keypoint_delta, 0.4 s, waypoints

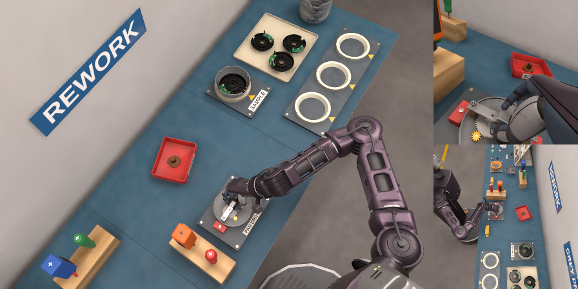R -1 1101 316, -21 92 -34, -81 3 58, 15, tips 13 20 104, 13 58 105, 5 37 59, -8 34 52, -18 33 47. Base. Camera 1177, -4 91 42, 100 4 0

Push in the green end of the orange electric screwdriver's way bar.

R496465499507496487486497502t500491500i500509500m500500504r500500503l500500502 B500500500
